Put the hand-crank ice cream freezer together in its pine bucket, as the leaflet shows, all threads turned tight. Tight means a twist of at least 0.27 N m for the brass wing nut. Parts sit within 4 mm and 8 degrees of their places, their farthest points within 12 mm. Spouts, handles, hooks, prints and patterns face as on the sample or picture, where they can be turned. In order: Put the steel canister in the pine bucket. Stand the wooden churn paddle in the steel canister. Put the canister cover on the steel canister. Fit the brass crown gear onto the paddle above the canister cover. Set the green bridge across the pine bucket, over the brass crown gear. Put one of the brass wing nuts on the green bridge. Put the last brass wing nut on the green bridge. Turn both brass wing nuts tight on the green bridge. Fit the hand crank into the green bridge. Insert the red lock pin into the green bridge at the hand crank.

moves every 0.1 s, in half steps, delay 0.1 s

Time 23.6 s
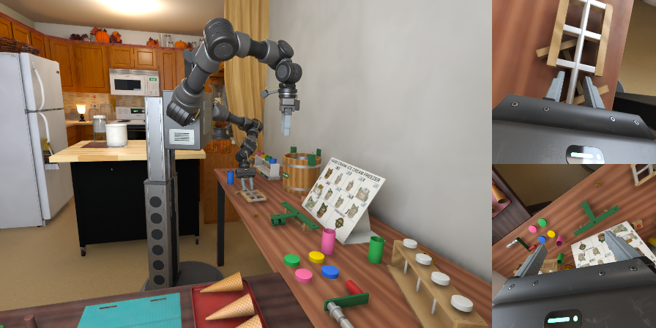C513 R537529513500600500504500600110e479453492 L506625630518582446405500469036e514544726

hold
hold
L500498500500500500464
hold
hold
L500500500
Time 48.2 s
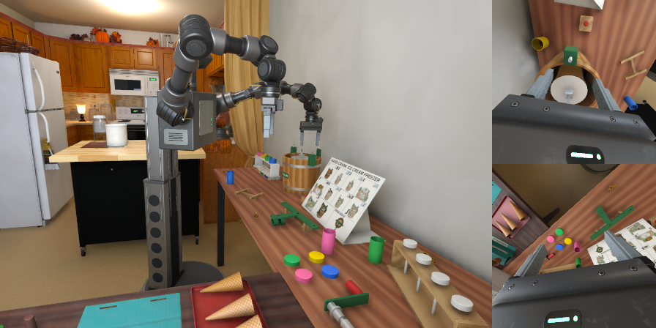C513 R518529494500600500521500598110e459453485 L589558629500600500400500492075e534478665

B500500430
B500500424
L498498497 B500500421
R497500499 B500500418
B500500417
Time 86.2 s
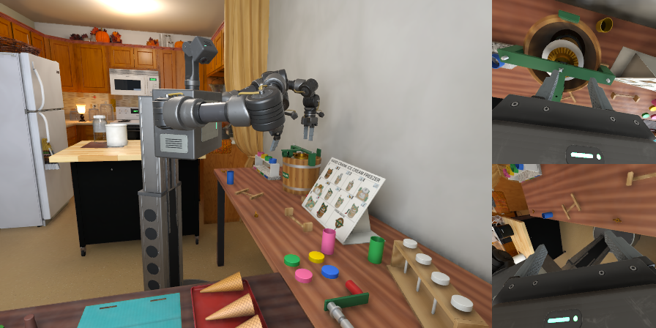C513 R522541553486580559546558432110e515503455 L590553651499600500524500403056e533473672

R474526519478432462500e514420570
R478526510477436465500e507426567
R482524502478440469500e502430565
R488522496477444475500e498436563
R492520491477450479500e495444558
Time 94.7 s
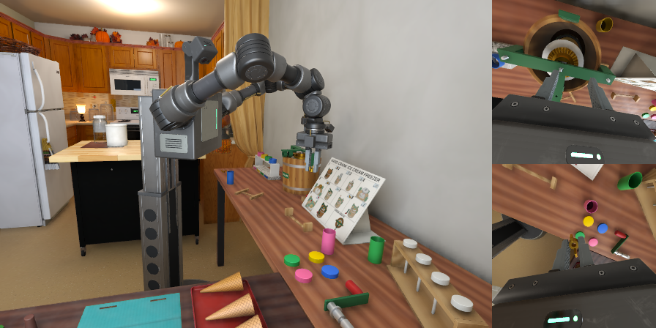C513 R558557484501600500581500441017e505472455 L590552651499600500524500403056e533473672

B500500515
B500500527
R499498506 L499500506 B500500537
B500500547
R500498504 L499500506 B500500557
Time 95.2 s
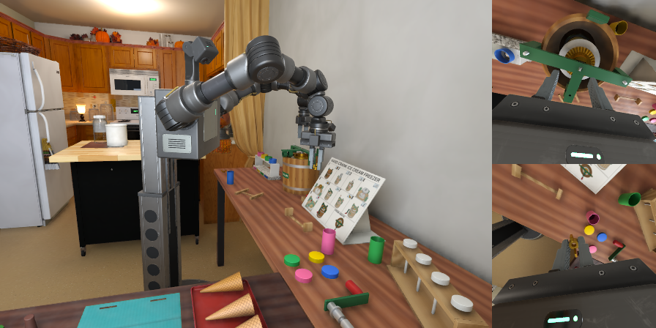C513 R565557496501600501585500448017e513472461 L582552665499600500533501405056e526473679

L498500504 B500500564
R499500503 B500500569
B500500575
B500500578
L498500501 B500500581
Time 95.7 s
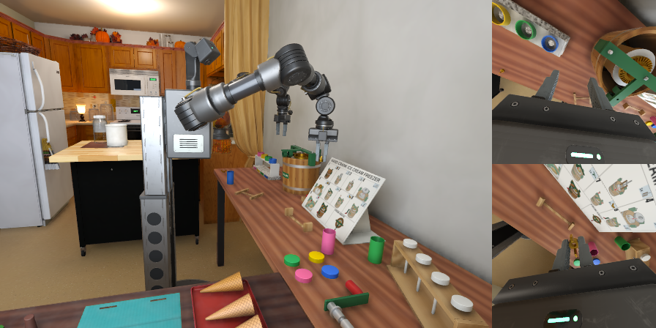C513 R579558532500600500596500471017e536472484 L553553700499600500555500417056e496473699

B500500583
B500500582
B500500578
B500500574
B500500570
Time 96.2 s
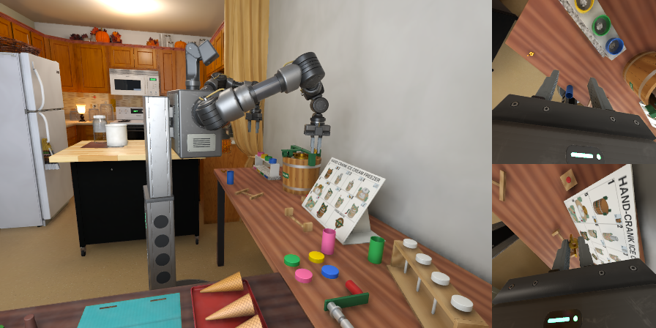C513 R582557582500600500600500503017e558472527 L504553733499600499579500438056e446473715

B500500562
L501498497 B500500554
B500500545
R502500496 L502498496 B500500536
B500500525
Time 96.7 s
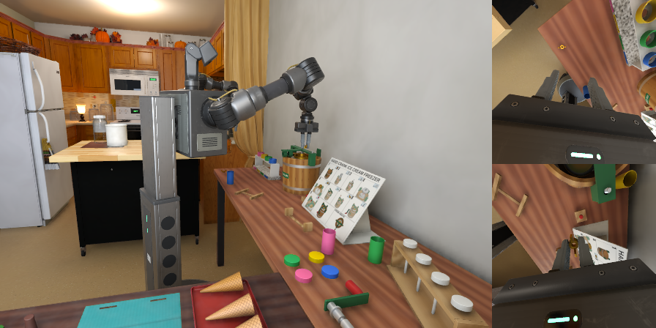C513 R577557609500600500598500521017e563472548 L473553744499600499588500453056e422473716

R502500496 L503500498 B500500514
R502500496 L505500497 B503500504
R502500496 B515500500
B530500499
B542500500
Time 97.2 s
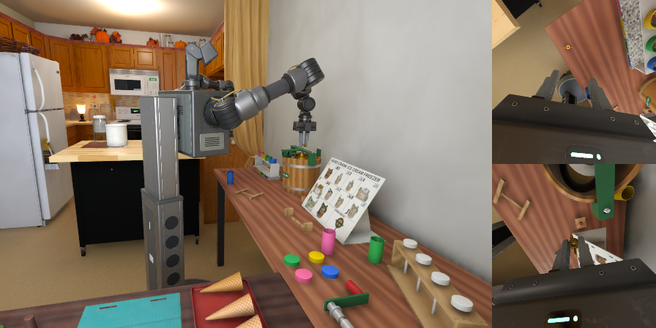C513 R579556616501600501597499524017e569471558 L471551747500600500590500457056e420473719

B544500500
B539500500
B525500500
hold
L484488486
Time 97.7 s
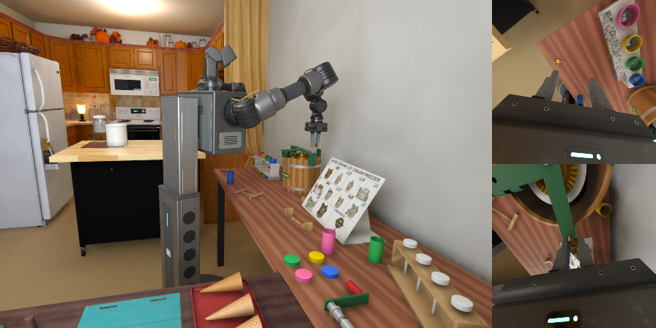C513 R595559629499600500597501524017e581472568 L487554760498600498590501457056e433473728

hold
hold
hold
hold
hold
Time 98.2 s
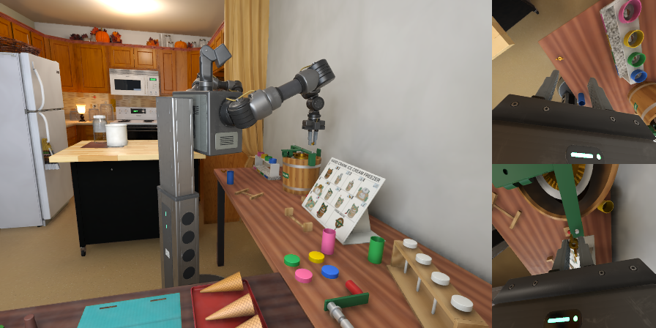C513 R591556626501600501597499524017e581471567 L483551757500600500590500457056e432472728

hold
hold
hold
R491508494
R495524496
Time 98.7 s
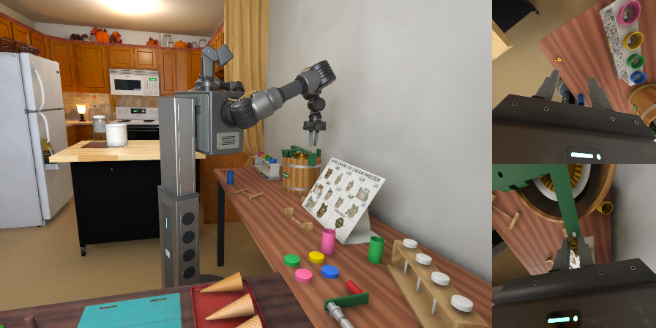C513 R592557627501600501597499524017e581472568 L484552758500600499590500457056e433473728

R496522498
hold
hold
hold
hold
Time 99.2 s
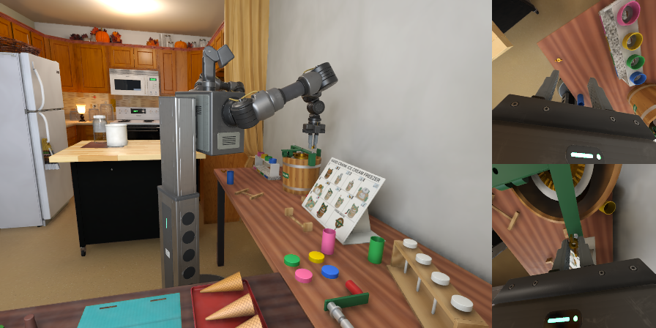C513 R591560626500600501597500524017e582473567 L485552758499600499590500457056e433473728

hold
hold
hold
R506508501
R509516503498500501500
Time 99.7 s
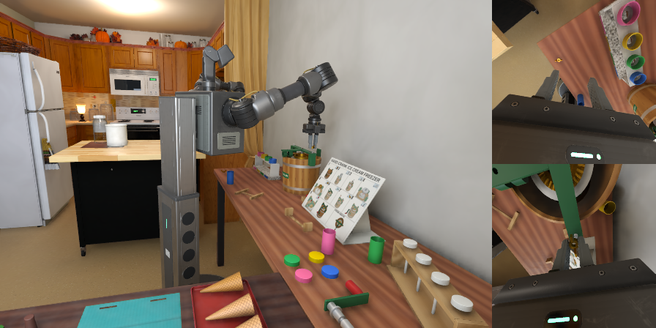C513 R591561626500600501597500524017e582473567 L485553758499600499590500457056e433473728

R508520505
R502518503
R500518500
R499514498
R499516498
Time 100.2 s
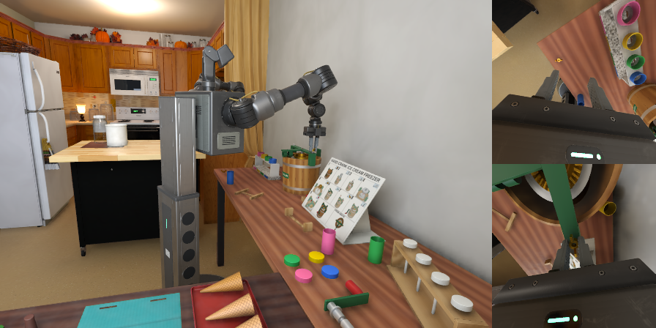C513 R593564627500600500597500524017e583476569 L485552758499600499590500457056e433473728

hold
hold
R497502499
R497490499500500500500
R499492498
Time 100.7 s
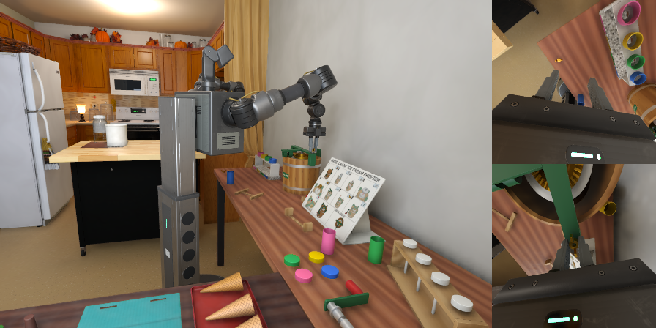C513 R593564627500600500597500524017e583476569 L485553758499600499590500457056e433473728

R499502498
R499514498
R500516500 L500500500
R500512500
hold
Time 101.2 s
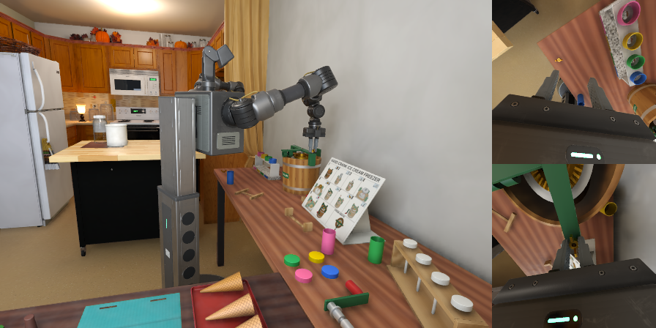C513 R592566627500600500597500524017e583477568 L485552758499600499590500457056e433473728

hold
L492520495500510500484
L483542492500520500500
L474564488500528500500
L471574488500534500500
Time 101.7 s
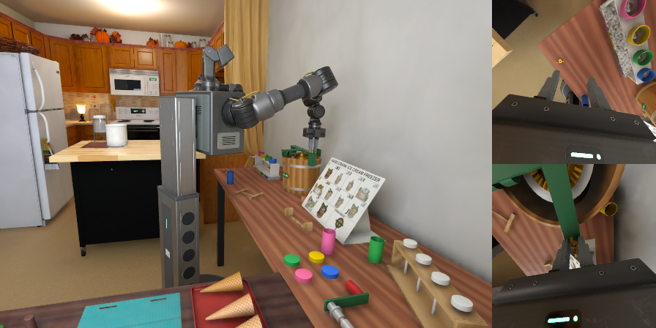C513 R592566627500600500597500524017e583477569 L483558757499600499586500448045e431475729

L468580487500538500500
L467582486499538498500e461552520
L467582486501538497500e461560520
L468582487501538497500e464562518
L470580486500538500500e469562515
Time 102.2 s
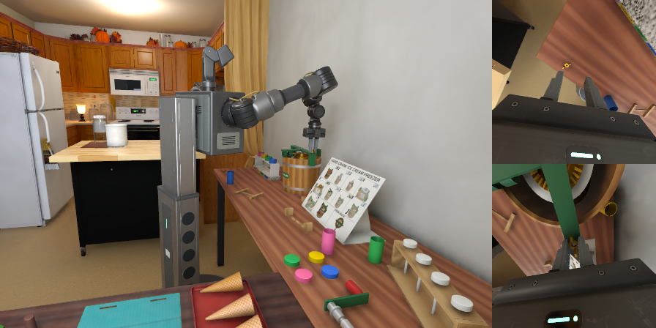C513 R592566627500600500597500524017e583477569 L474580754500600500563500422040e422487734

L468580487500536500500e470562512
L467582486500538500500e470560509
L467582486502538499500e471556507
L470580486502536499500e474556505
L471574488499534498500e479554501
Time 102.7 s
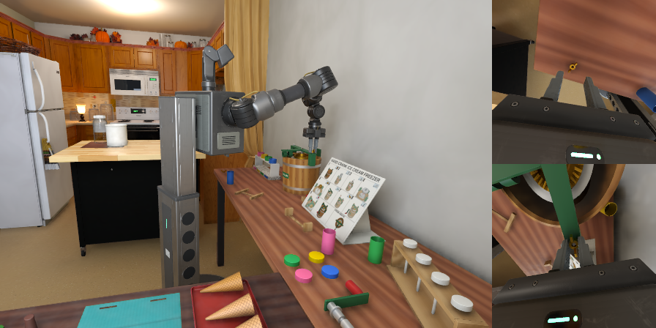C513 R592566627500600500597500524017e583477569 L466602750500600500533500406040e414503737

L476560489499528498500e486536500
L483542492502520499500
L490522495502512499500
L493512497
hold
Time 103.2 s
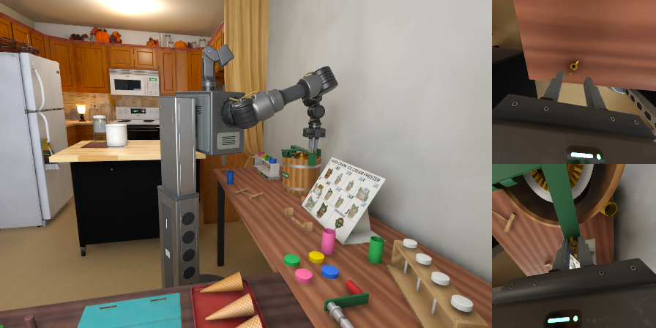C513 R592566627500600500597500524017e583477569 L461614748500600500514500401040e411511738

L500500500500500500500
hold
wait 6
L503522501e507518500
L503546501498502501500e512538500
L501560502
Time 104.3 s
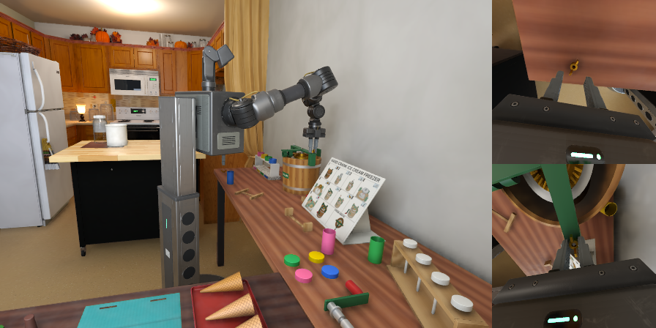C513 R592566627500600500597500524017e583477569 L462615748501600500514500401040e411512738

L501558502
L500546500
L499530498
L499516498
hold
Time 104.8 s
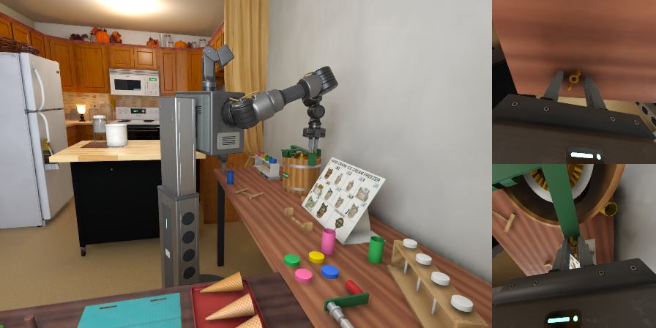C513 R592566627500600500597500524017e583477569 L462629749500600499513499401040e415521738

hold
L500498500500500500460
hold
hold
L499500498
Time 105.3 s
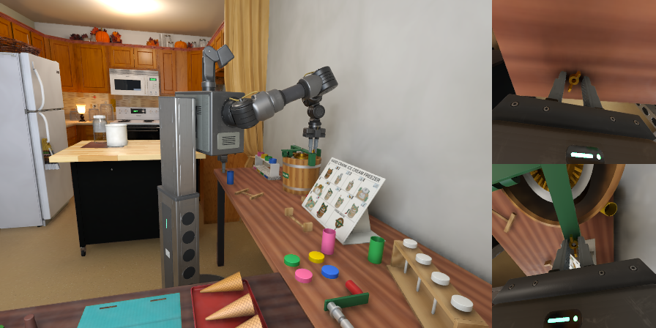C513 R592566627500600500597500524017e583477569 L462629749500600499513500401023e415521738

hold
hold
L500498500
L500486500
L500472500
L500466500
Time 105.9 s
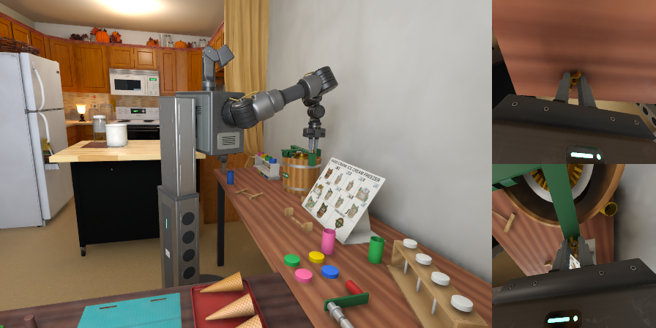C513 R592566627500600500597500524017e583477569 L462628749500600499513500401016e415521738

L500468500
L502480499
hold
hold
hold
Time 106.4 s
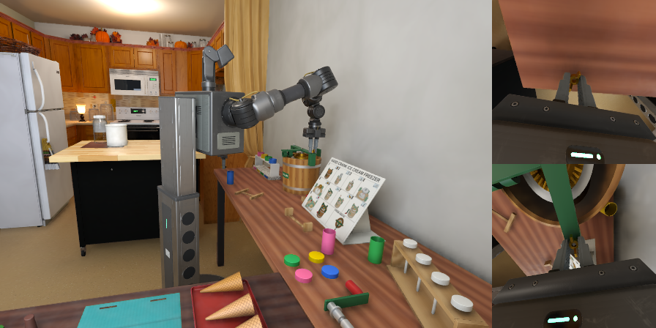C513 R592566627500600500597500524017e583477569 L462622749500600500513500401016e413518738

R500500500500548500500
R500500500500594500500
R500500500500612500500e506514498
R500500500500614500500e500500500
R502500499500616500500
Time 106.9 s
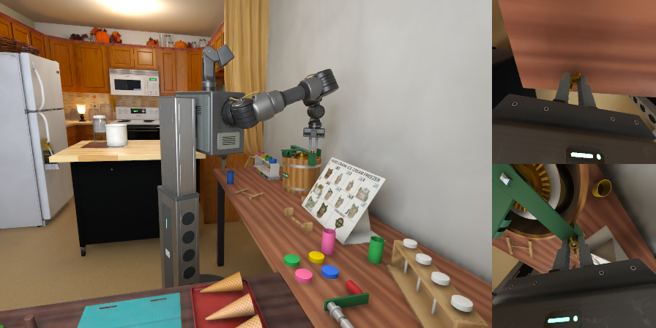C513 R592566627500600500592500461017e585479568 L462622749500600500513500401016e413518738

R502500499498614501500e498498501
R502502499500614500500e498498501
R502502499500616500500e497492502
R502502499500616500500
R502502499500616500500e500500500
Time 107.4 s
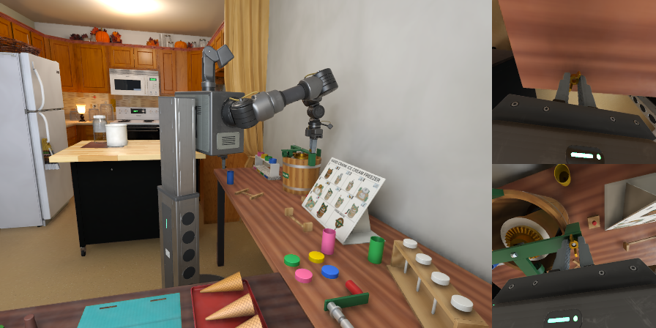C513 R592566627500600500513500401017e584479568 L462622749500600499513500401016e413518738

R501502497501616502500e500498500
R501502497500610500500
R501500497500582500500e502502499
R501502497501546502531e496492500
R501502497500520500500
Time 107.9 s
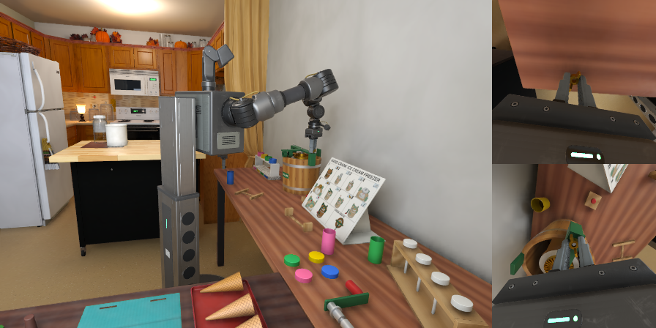C513 R592566627500600500432500427017e585479568 L462622749500600499513499401016e413518738

R501500497500506500500
hold
hold
R500500500
R500498500 L500496500
R500482500 L500474500
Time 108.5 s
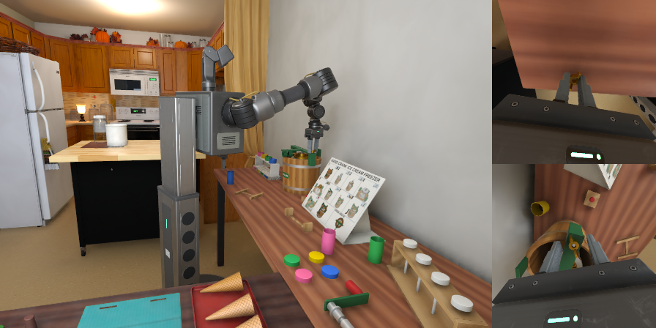C513 R592566627500600500428500431048e584478568 L462622749500600499513500401016e413518738

R500462500 L500450500
R499444498 L499442498
R499436498 L498448497
R499444498e478456500 L499468498
R500458500e477456501
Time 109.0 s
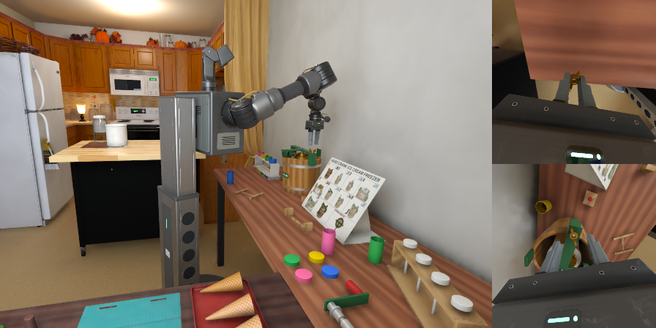C513 R592553627500600500428500431048e580470567 L462610748500600500513500401016e409512737

R500476500e484472501 L501500502
hold
hold
hold
hold
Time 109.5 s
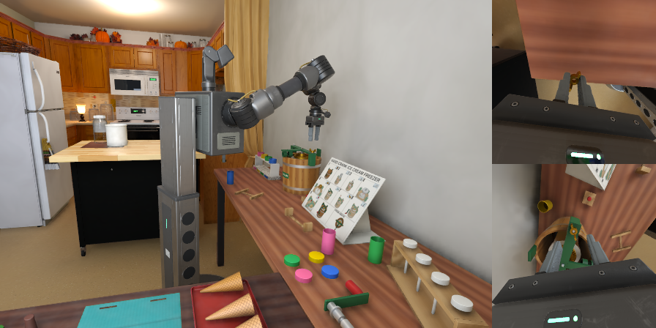C513 R592550627500600500428500431048e578466567 L462610749500600499513499401016e410512738

R500500500 B501500499
B501500490
B500500475
R502500496 L503498498 B499500457
B500500443
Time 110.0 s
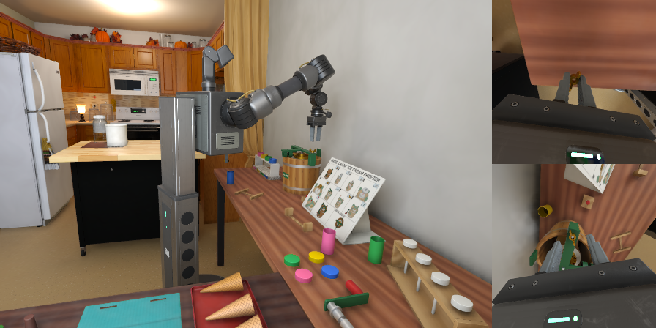C513 R594550621500600500425500434048e578466564 L469611748500600499508499400016e414512739

R503500491 L504496495 B500500435
L503498498 B500500431
R500500500500502500500 B500500434
B500500444
R498500501500500500500 B500500457
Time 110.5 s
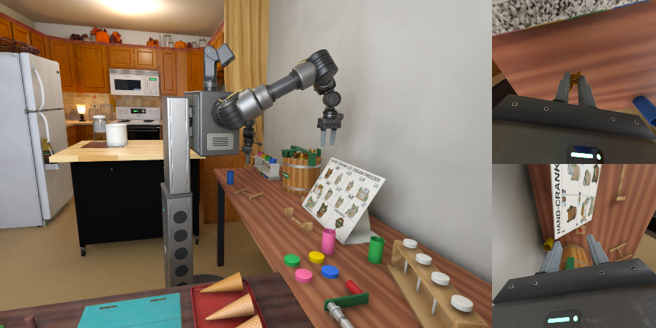C513 R600550584500600500411500454048e570466533 L509610737500600500485500401016e452512742

B500500474
R498498504 L497502502 B500500490
R498498508 L495502503
hold
R498500501
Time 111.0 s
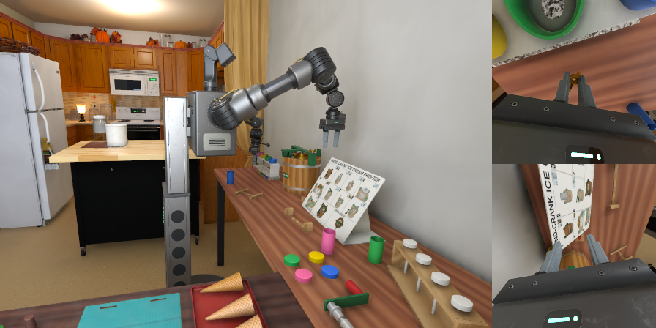C513 R599550574500600500408500460048e566467523 L518610733500600500478500402016e466512741

L502498499
hold
hold
hold
hold
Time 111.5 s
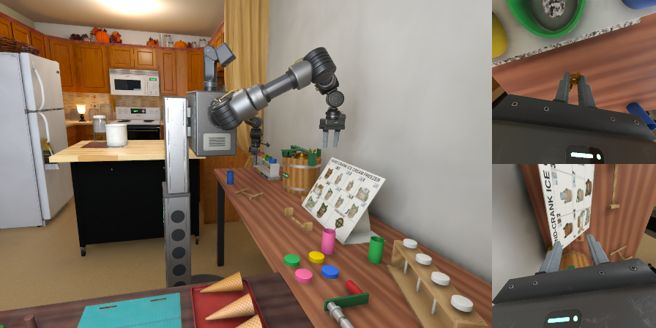C513 R599550574500600500408500460048e566467523 L518610733500600500478500402016e465512741

hold
R497502521 L511476491500498500500
R494504549 L523450480500494500500
R491506575 L535426473500490500500
R489508590 L542416469500488500500e536452486
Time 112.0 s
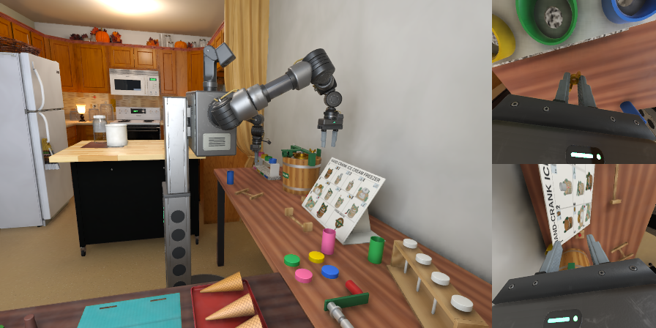C513 R598551581500600500408500460048e566467527 L521603730500600500481500402016e466510740

R487508599 L550414463500486500500e548436479
R487510601 L557416456501486502500e557426470
R487510599 L564424452501484502500e561438466
R487506599 L571428447500482500500e570444457
R489508597 L571436445498480501500e570448453
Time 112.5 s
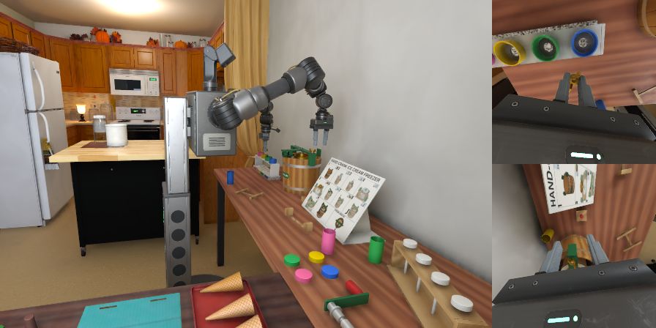C513 R595553609500600500408500460048e563472556 L538580718500600500496500400016e482492732

R488508593 L573438444500480500500e568446447
R490508573 L573440444500480500500e566446441
R494504549 L575440442500480500500e564454437
R497500525 L576444441500480500500e565466435
R499500510 L579452438502480499500e566466425
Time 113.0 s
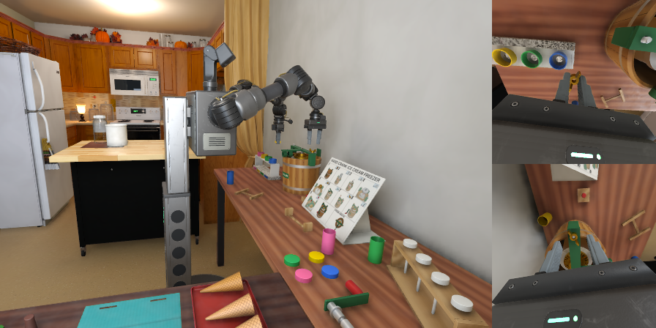C513 R592555626500600500408500460048e556476573 L555566705500600500513500401016e496481720

L581466438502478499500e568472418
L580482439500480500500e567490419
L564498452500484500500
L547504465499488498500
R499500503 L526504481499492498500
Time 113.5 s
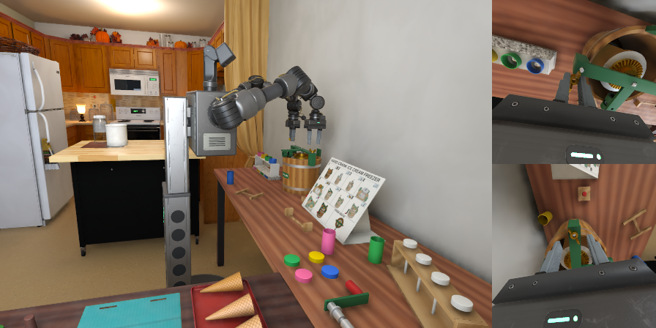C513 R593555626500600500408500460048e555477575 L576560690500600500531500405016e515478698

L511502491
hold
hold
hold
hold
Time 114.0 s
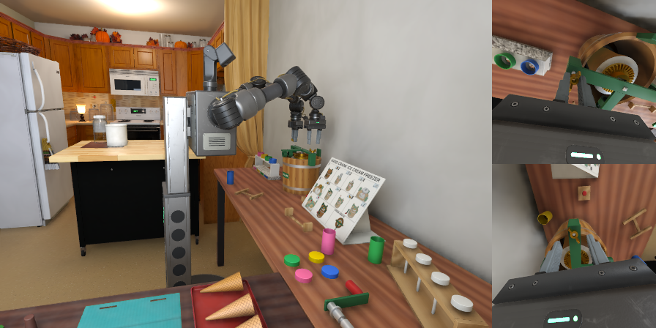C513 R592555627500600500408500460048e555477575 L577561689500600500532500405016e517478697

hold
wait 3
L498500501
hold
hold
hold
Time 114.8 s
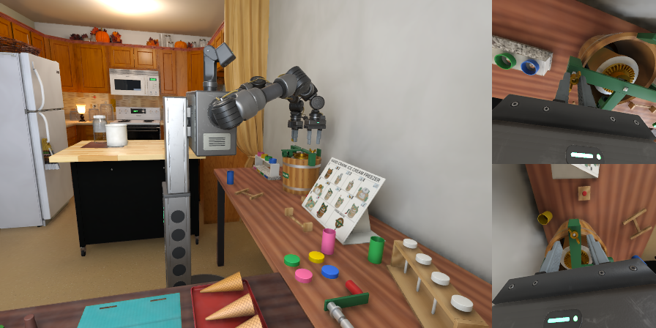C513 R593555627500600500408500460048e555477575 L577561689500600500532500405016e517478697

L499506498
L497514499
L498518501
L498516501
L500516500
L499516498502500499500
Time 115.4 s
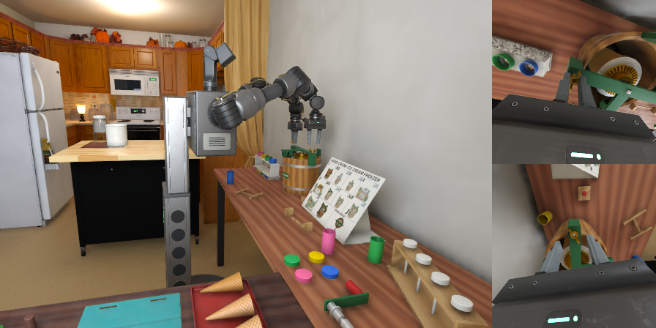C513 R593555627500600500408500460048e555477575 L577564689500600500532500405016e517480698

L500512500
hold
L498502501
hold
R500504500 L498502501501506502500
R498522501 L498502501501546502500
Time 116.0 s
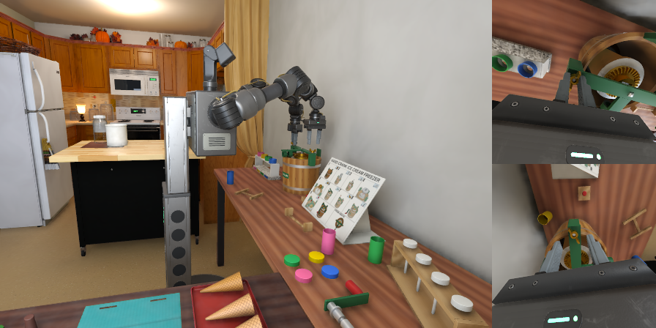C513 R593555627500600500408500460048e555477575 L577566689500600500532500405016e517481698

R498542501 L498502501500584500500
R498550501 L498502501501578502500
R499546503 L498502501501550502500
R499528503 L498502501500524500500
R500512500500500500460 L498502501500510500500
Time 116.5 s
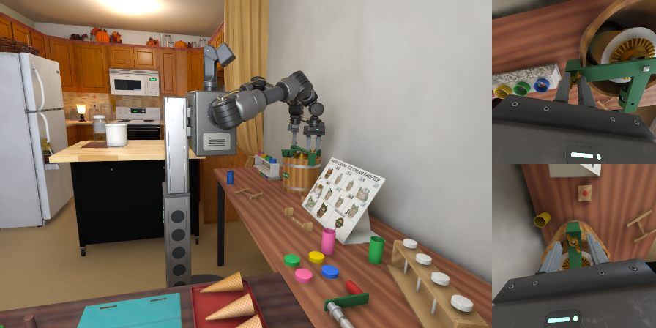C513 R592564627500600500408500460048e558483575 L577566689500600500483500401016e517479697

R500500500500504500460 L498502501500508500500
R500498500500516500460 L498502501500516500500
R498498501499550498500 L498502501501546502500e502504499
R498500501499582498466e500508504 L498502501501576502500
R500500500500596500500e499506503 L498502501500592500500e499500503
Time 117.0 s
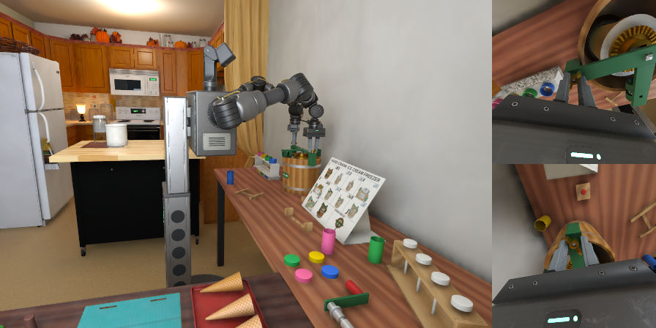C513 R592566627500600500403500476019e559485575 L577566689500600500464500407016e517479697

R498500501500598500500e499504503 L498502501500596500500e501506502
R500500500500600500500e499500503 L498502501501594502500
R500500500500600500500e500496500 L498502501500594500500e500502500
R500500500500602500500 L498502501500596500500
R500500500500602500500e502504499 L498502501501594502500
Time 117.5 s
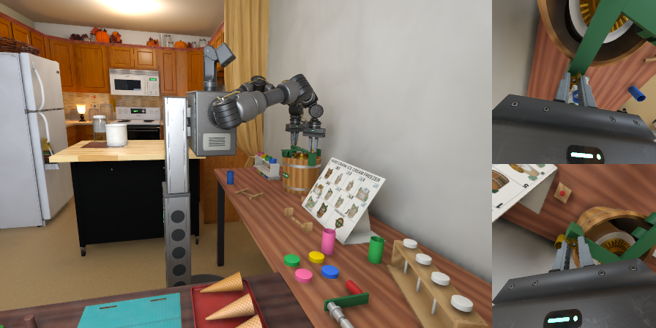C513 R592566627500600500420500561016e559485575 L577566689500600500406500465016e517478697

R500500500500600500500 L498502501501594502500
R500500500500594500500 L498502501500590500500
R500500500500560500500 L498502501500556500500
L498502501501522502500
hold
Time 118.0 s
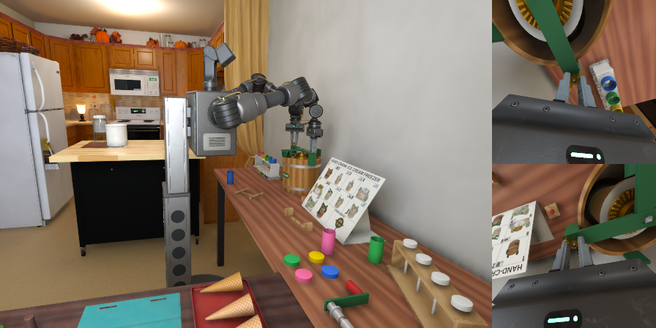C513 R592566627500600500488500599016e559488576 L577566689500600500408500539016e516475694

R500500500500500500500
R500500500500496500532 L498502501500490500532
R500500500500468500500 L498502501500452500500
R500500500500438500500 L498502501500410500500
R500500500500422500500e495478496 L500500500500390500500
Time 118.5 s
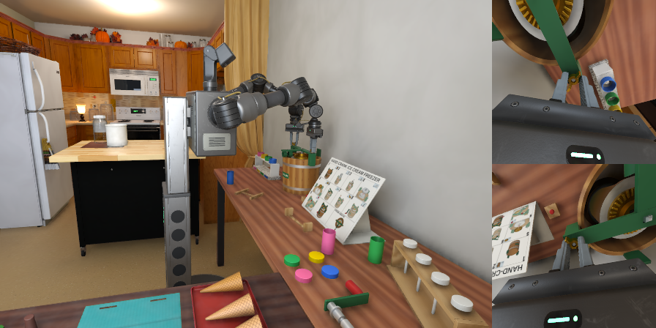C513 R592566627500600500475500597028e559487576 L577566689500600500402500520037e517477696

R500500500500420500500 L500498500500386500500
R499500498500420500500 L499500498500386500500
R500500500500422500500 L499498498500386500500
R500498500500422500500 L500500500500388500500e503516505
R500500500500420500500 L500498500500386500500
